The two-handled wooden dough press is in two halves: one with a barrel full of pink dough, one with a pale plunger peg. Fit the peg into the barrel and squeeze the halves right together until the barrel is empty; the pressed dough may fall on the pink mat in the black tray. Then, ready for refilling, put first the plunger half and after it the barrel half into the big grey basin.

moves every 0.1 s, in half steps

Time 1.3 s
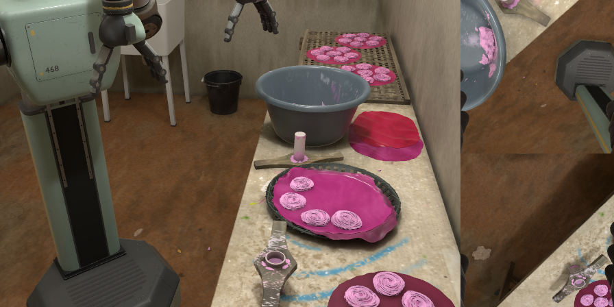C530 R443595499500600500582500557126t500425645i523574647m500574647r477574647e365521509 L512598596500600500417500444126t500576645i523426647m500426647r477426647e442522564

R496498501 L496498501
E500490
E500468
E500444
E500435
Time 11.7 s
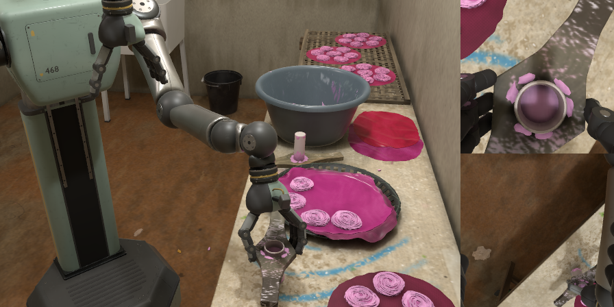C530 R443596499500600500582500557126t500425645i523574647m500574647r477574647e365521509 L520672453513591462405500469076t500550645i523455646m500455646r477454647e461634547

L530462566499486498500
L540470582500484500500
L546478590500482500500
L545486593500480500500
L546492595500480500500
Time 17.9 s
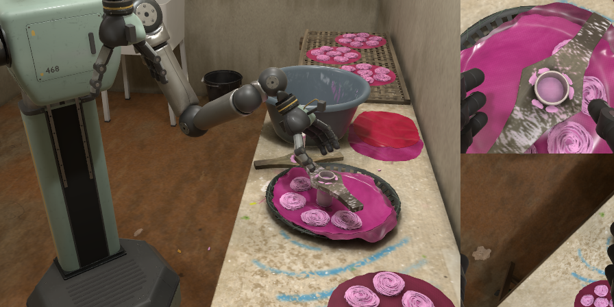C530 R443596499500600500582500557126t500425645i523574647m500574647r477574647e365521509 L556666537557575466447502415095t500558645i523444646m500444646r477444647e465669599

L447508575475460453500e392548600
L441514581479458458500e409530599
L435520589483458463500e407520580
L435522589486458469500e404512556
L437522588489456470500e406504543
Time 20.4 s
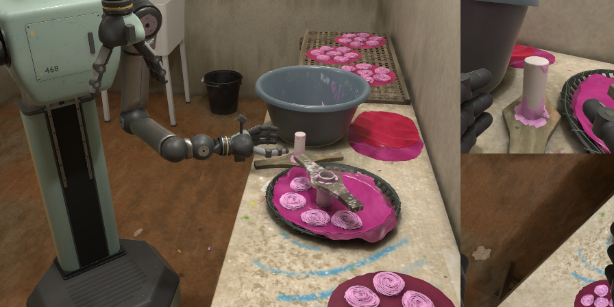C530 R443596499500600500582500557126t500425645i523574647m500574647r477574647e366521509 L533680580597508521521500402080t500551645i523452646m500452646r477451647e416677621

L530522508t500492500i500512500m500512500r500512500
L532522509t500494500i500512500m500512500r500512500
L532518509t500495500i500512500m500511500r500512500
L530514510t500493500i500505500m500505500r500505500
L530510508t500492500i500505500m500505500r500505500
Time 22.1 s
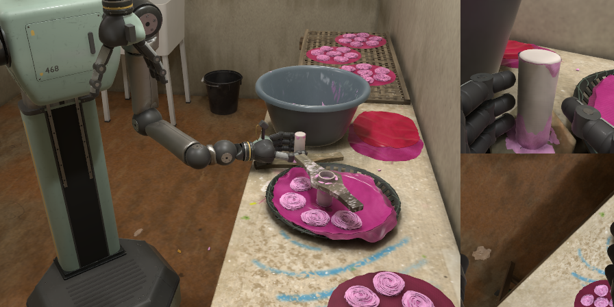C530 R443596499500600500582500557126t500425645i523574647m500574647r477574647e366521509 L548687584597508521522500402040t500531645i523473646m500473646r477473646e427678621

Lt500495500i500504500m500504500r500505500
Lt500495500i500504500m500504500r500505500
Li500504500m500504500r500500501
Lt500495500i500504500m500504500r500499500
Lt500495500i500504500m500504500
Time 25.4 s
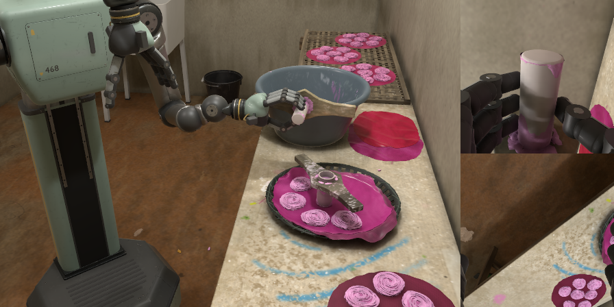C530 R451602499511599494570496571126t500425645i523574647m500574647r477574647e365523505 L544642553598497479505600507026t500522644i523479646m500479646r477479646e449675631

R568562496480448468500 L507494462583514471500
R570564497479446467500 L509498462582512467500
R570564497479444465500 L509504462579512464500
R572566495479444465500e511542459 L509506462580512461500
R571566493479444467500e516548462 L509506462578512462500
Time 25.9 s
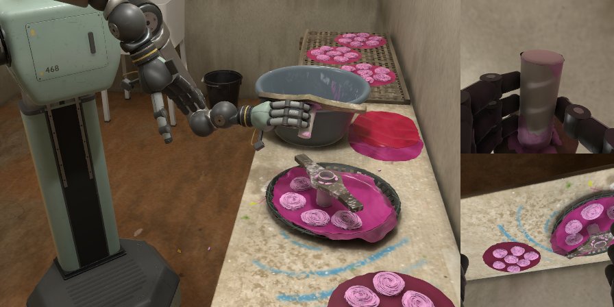C530 R472620497545589490525498597126t500425645i523574647m500574647r477574647e368533494 L547643542592490462536560572026t500522644i523479646m500479646r477479646e463668639

R571566493479444467500e521558458 L510506464574512463500
R572564491479446465500e522568456 L512510465563510468500
R572566491479444465500e526578456 L518514469551508476500
R570566491479444467500 L523524472533506486500
R572566491479444465500e530616453 L528528475516504491500
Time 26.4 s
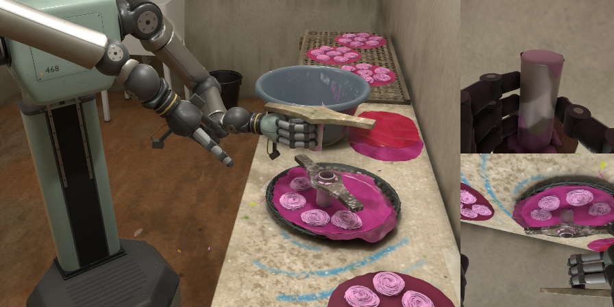C530 R494638496571570506474518595126t500425645i523574647m500574647r477574647e375552484 L553647532585491449552503585026t500522644i523479646m500479646r477479646e476660643

R572564491479448467500e529634458 L527532479505502496500
R570564491482450468500e540628480 L524534482
R566556499486462475500e547606504 L517528488
R561548507488474483500e549596517 L510522493
R552540513493484490500e547580525 L503514497
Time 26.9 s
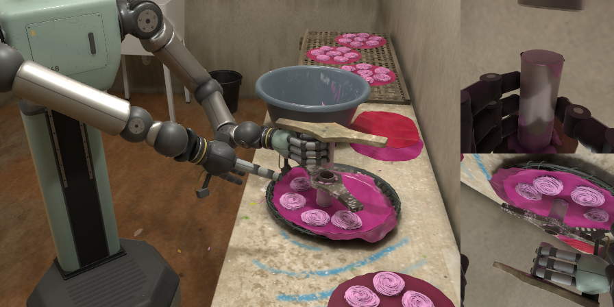C530 R514654495579554527447540575126t500425645i523574647m500574647r477574647e386582480 L559656528585491448553500585026t500522644i523479646m500479646r477479646e477661638

R547534517 L498508501
R547532517
R545530518
R539526517
R534522515
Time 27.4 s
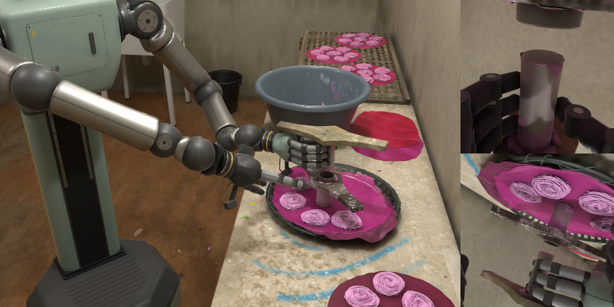C530 R527663499580553529446542573126t500425645i523574647m500574647r477574647e398595491 L559658528585491448553501585026t500522644i523479646m500479646r477479646e477662638

R524514509
R512508507
hold
R498498501 Lt500475490r500515495
hold
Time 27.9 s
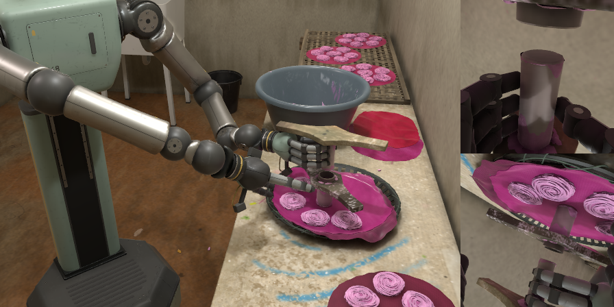C530 R531666501580553529446542573126t500425645i523574647m500574647r477574647e402600496 L559658528585491448553501585026t500522644i523479646m500479646r477479646e477662638

hold
hold
hold
R494496502
R492494502
hold
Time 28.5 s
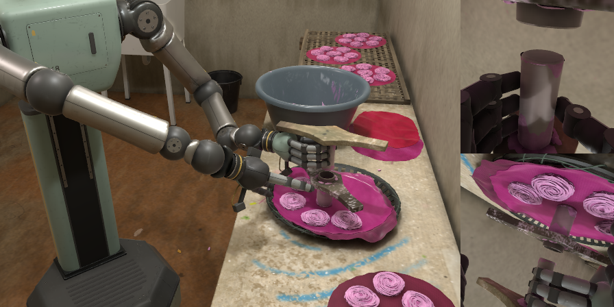C530 R531666501580553528446542573126t500425645i523574647m500574647r477574647e401599496 L559658528585491448553501585026t500522644i523479646m500479646r477479646e477662638

hold
R496498501
hold
L498498501
L496502501
L496506499
L496510499501500502500
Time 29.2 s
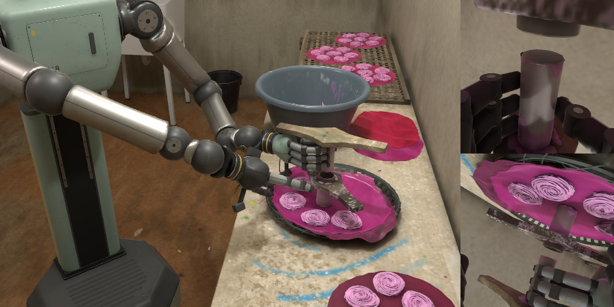C530 R531666501580553528446542573126t500425645i523574647m500574647r477574647e401599495 L559660528585491448553501585026t500522644i523479646m500479646r477479646e476662637

L498512499
L496514501
L496514501502500499500
L496514501
L498512501
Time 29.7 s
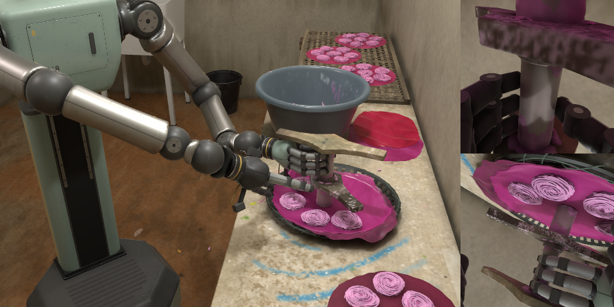C530 R531666501580553528446542573126t500425645i523574647m500574647r477574647e401599495 L559664527585492448553500585026t500522644i523479646m500479646r477479646e475663637

L498512501
L498510499
L496508501
L496504501
hold
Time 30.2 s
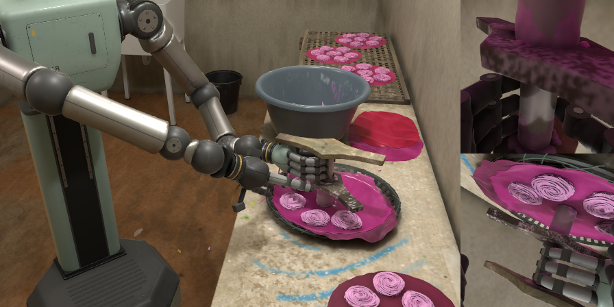C530 R531666501580553528446542573126t500425645i523574647m500574647r477574647e401599495 L559667527585492448553500585026t500523644i523479646m500479646r477479646e474664636

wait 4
L496494501
hold
hold
hold
Rt500502500i500498500m500498500r500497500 Lt500484495i500509497m500509498r500509497
Rt500506500i500494500m500494500r500494500 Lt500497500i500502500m500502500r500502500
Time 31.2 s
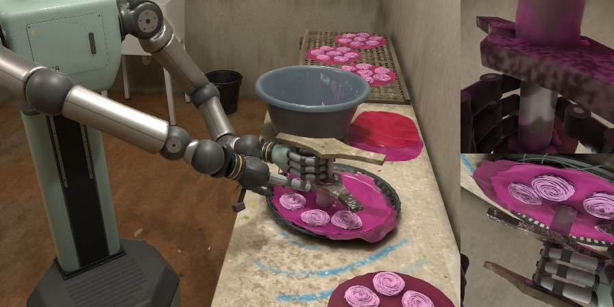C530 R531666501580553528446542573126t500426645i523573647m500573647r477572647e401599495 L559667528585492448553500585026t500523644i523479646m500479646r477479646e474664636

Rt500509500i500491500m500491500r500491500 Lt500501500i500499500m500499500r500499500
Rt500511500i500489500m500489500r500490500
Rt500510500i500489500m500489500r500489500 Lt500500499i500499500m500499500r500499500
Rt500508500i500489500m500489500r500489500 Lt500500499i500499500m500499500r500499500
Rt500506499i500489499m500489499r500489499 Lt500503500i500496500m500496500r500496500
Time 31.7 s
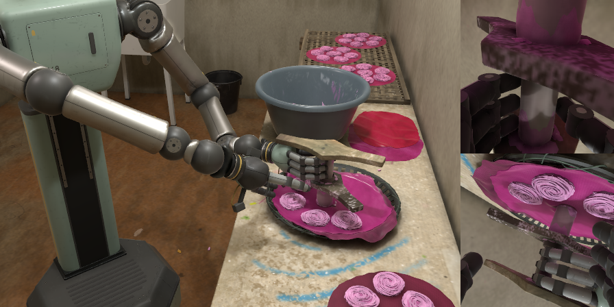C530 R531666501580553528446542573100t500439646i523556647m500556647r477556647e401599495 L559667528585492448553500585030t500525644i523477646m500477646r477477646e474664636

Rt500506499i500489499m500489499r500489499 Lt500508500i500491500m500492500r500492500
Rt500506500i500489500m500489500r500489500 Lt500513500i500488500m500489500r500489500
Rt500508499i500489500m500489500r500489500 Lt500514500i500487500m500487500r500488500
Rt500509499i500494500m500494500r500494500 Lt500513500i500487500m500487500r500487500
Rt500510500i500495500m500495500r500495500 Lt500513500i500487500m500487500r500487500
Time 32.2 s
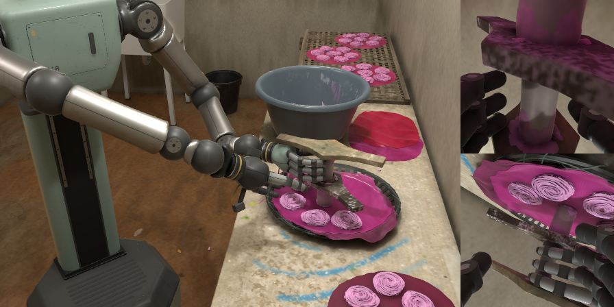C530 R531666501580553528446542573076t500449645i523542646m500542646r477542646e401599495 L559667528585492448553500585060t500540645i523462647m500462647r477462647e474664636

Rt500510500i500495500m500495500r500495500 Lt500513500i500487500m500487500r500487500
Rt500510500 Lt500513500i500488500m500488500r500488500
Rt500503500i500497500m500497500r500497500 Li500491500m500491500r500491500
Ri500499500m500499500r500499500
Rt500501500
Rt500502500i500499500m500499500r500499500
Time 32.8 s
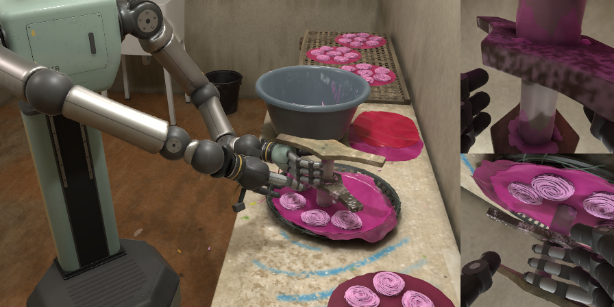C530 R531666501580553528446542573065t500456645i523538646m500538646r477538646e401599496 L559667528585492448553500585087t500553645i523448647m500448647r477448647e474664636

Rt500513499i500494500m500494500r500494500
Rt500502500i500499500m500499500r500499500
Rt500502500i500501500m500501500r500501500
hold
Ri500502500m500502500r500502500
hold
L496498501
L492498502
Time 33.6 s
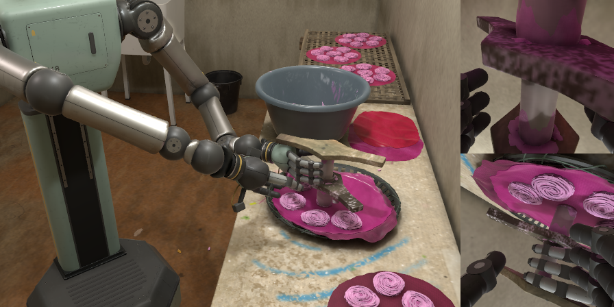C530 R531666501580553528446542573059t500461645i523538646m500538646r477538646e401599495 L559667528585492448553500585089t500554645i523447647m500448647r477447647e474664636

L487498506
L479496513
L470496519
L459496525
L450496530501500502500
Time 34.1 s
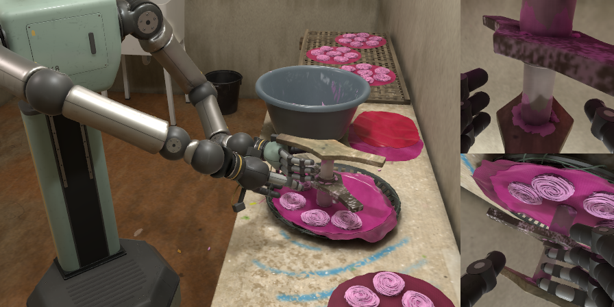C530 R531666501580553528446542573059t500461645i523538646m500538646r477538646e401599495 L553667531585493447553500585089t500554645i523447647m500448647r477447647e472664641

L445496533
L443492534501502502500e487490540
L444484530504504505500e494482542
L453470523508504512500e504476541
L466452510512508519500
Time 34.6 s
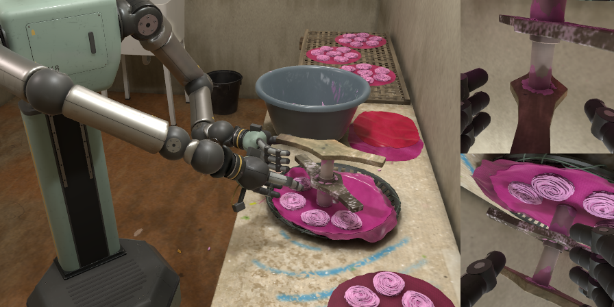C530 R531666501580553528446542573059t500461645i523538646m500538646r477538646e401599496 L538664540584500445555500584089t500554645i523447647m500448647r477447647e469660653

R496494501 L479436500516512524500
R493486504e496498493 L498430492516514524500
R488472508 L519430486515514521500
R483458513 L541438483512512513500
R481446518 L558444484511512507500e572396516
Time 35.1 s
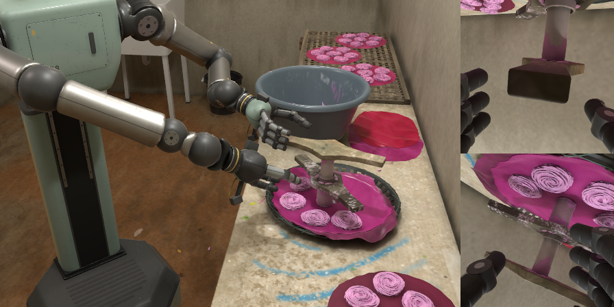C530 R529661503580553528446542573059t500461645i523538646m500538646r477538646e399595492 L541647537575523438564501577089t500554645i523447647m500447647r477447647e488638661

R478440525502502499500 L569450485507512504500
R480438531505506503500 L571458485506512505500
R486442542512512507500 L568468477507510508500
R492452550519518509500 L560482471507510517500
R498462555522522510500 L550496466509508524500e536498439
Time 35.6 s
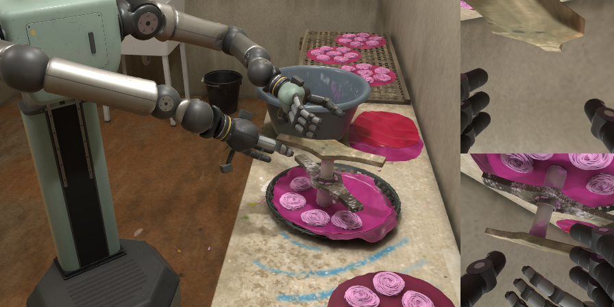C530 R526646512580554526452533581059t500461645i523538646m500538646r477538646e394583488 L560637531567532433571501571089t500554645i523447647m500447647r477447647e500623657

R503470558524526511500 L539508463513508529500e531520422
R505474557526526511500 L531512463518510526500
R505474557526526511500 L531512464524514524500
R506480555522522510500 L531508465529518520500
R509486552517518509500 L537498470533524513500
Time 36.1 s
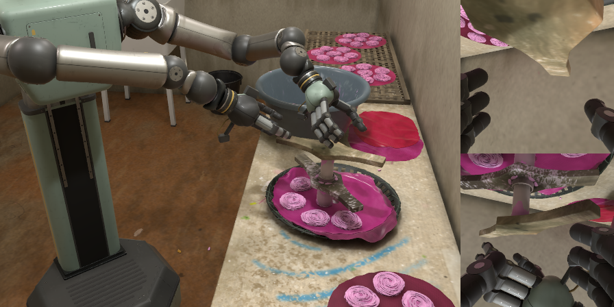C530 R528639528580557520470509595059t500461645i523538646m500538646r477538646e398581492 L571641521549558435577506564089t500554645i523447647m500447647r477447647e509624634

R511492549514516506500 L541490475536528508500
R513498544509510503500 L539488478535526506500
R516506539505504503500 L538486480533524505500
R513508529e522508531 L525488486524518503500
R506506521e518504524 L514490492515510502500
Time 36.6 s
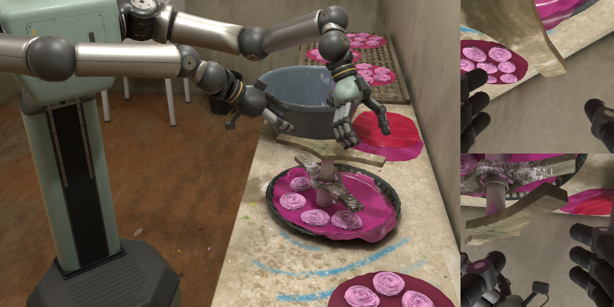C530 R532640539579559518478499598059t500461645i523538646m500538646r477538646e405582500 L581640515530579446590495544089t500554645i523447647m500447647r477447647e515609606

R501500510 L506494498506504500500
hold
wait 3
L496496501
Lt500499501i500501500r500501500
R496498501 Lt500483506i500504503m500509504r500504503
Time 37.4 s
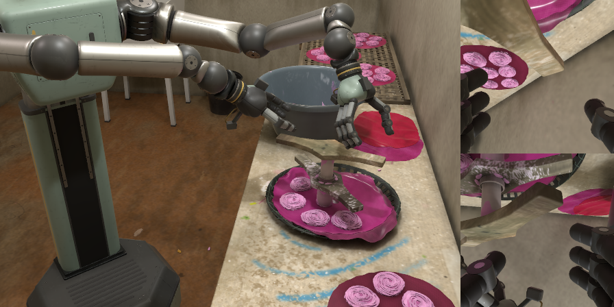C530 R533640540579559518478500598059t500461645i523538646m500538646r477538646e405582501 L582640515529580448590494542089t500554645i523447647m500447647r477447647e515606603

Lt500457507i500523508m500522508r500523508
Lt500434499i500537509m500534509r500537509
Lt500420482i500540506m500536505r500540506
Li500528502m500524502r500528502
Lt500460481m500512500
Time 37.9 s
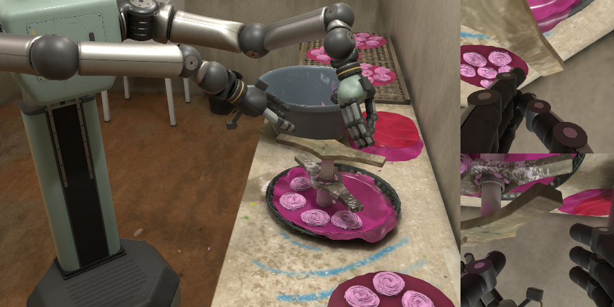C530 R533640540579559518478500598059t500461645i523538646m500538646r477538646e405582501 L582640515529580448590494542000t500485645i523483657m500475657r477483657e515606603

Lt500479487i500502499m500511499r500502500
Lt500488491i500505495m500521494r500505495
Lt500501497i500505482m500524480r500505482
Lt500515500i500503463m500524462r500503463
Lt500519500i500496458m500516458r500496458
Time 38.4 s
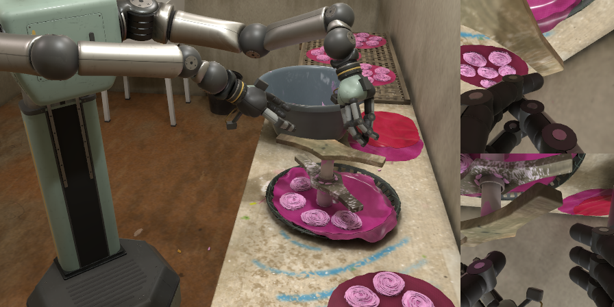C530 R533640540579559518478500598059t500461645i523538646m500538646r477538646e405582501 L582640515529580448590494542000t500482642i523498639m500473649r477498640e515606603

Lt500520503m500516462r500491469
Lt500515503i500496486m500513471r500494488
Lt500508501i500495497r500495497
Li500497498r500498498
Rt500501501i500500501m500500501r500500501 Lt500502501m500500498
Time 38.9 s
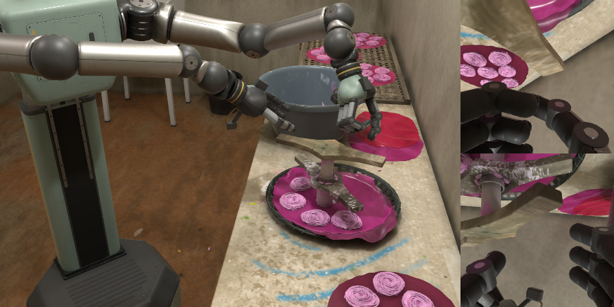C530 R533640540579559518478500598059t500461645i523538646m500538646r477538646e405582501 L582640515529580448590494542000t500501643i523490609m500487610r477489610e515606603

Rt500512504i500492503m500492503r500492503 Li500499499
Rt500535504i500487507m500487507r500487507 Lt500499501
Rt500557497i500476508m500476508r500476508 Lm500501499
Rt500570482i500477506m500477506r500477506
hold
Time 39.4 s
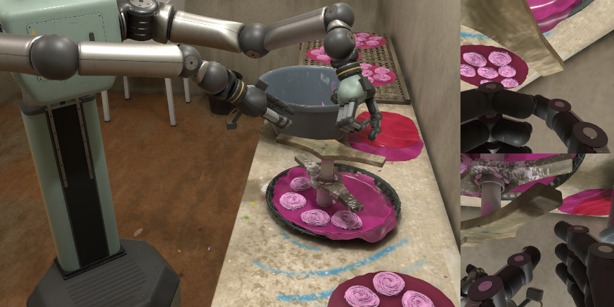C530 R533640540579559518478500598000t500504648i523521656m500521656r477521656e405582501 L582640515529580448590494542000t500501645i523489608m500488609r477489608e515606603

Lm500501499
Rt500517490i500498500m500493499r500498500
Rt500509493i500497495m500481494r500497495 Lm500501500
Rt500496498i500494482m500475481r500494482
Rt500483502i500496463m500479462r500496463
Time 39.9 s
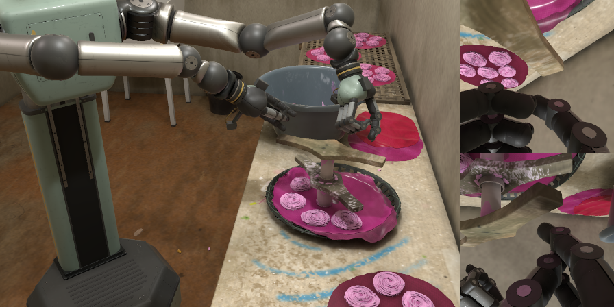C530 R533640540579559518478500598000t500519643i523507651m500528655r477507651e405582501 L582640515529580448590494542000t500501645i523489608m500489608r477489608e515606603

Rt500481501i500503461m500485455r500503461
Rt500482502i500508470m500487462r500508470
Rt500489501m500490477
Rt500492500
Rt500495501i500502498m500499497r500502498
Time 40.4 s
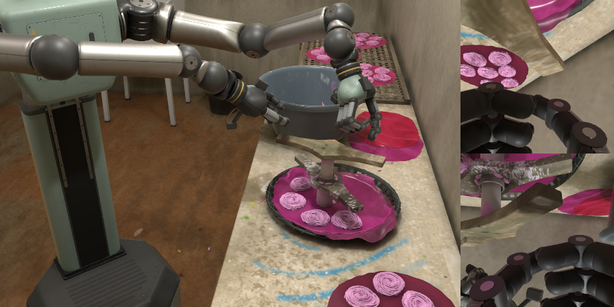C530 R533640540579559518478500598000t500502643i523510609m500514613r477510609e405582501 L582640515529580448590494542000t500501645i523489608m500489608r477489608e515606603

R498500501t500497501m500499496 L496500501
R500506500t500499501m500498496 L498508499
R500516500m500499498 L499518498
R502524499 L501528498
R505528496m500499500 L503532497
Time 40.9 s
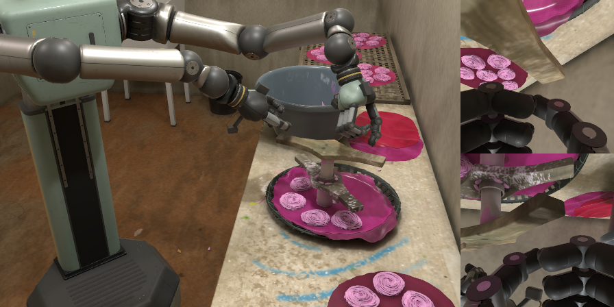C530 R534644540579559518478500598000t500499644i523511609m500512609r477511609e406585502 L583644515529580448590494542000t500501645i523489608m500489608r477489608e515608603

R506528498t500501501 L503534497
R502526499 L503530497
R500522500 L499524498
R496516499 L496518501
R492518500 L493520504t500500501
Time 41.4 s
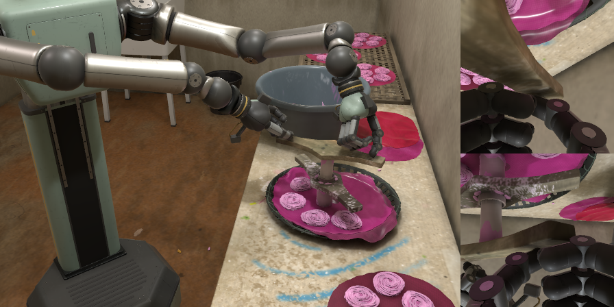C530 R535650539579558518478500598000t500501645i523511609m500512609r477511609e407589503 L584650514530580447590494543000t500499644i523489608m500489608r477489608e514611604

R494522500 L494526506
R494526500 L494534506
R493528498 L492542507
R492532500 L490548509t500503503
R492536500t500497502 L490554509
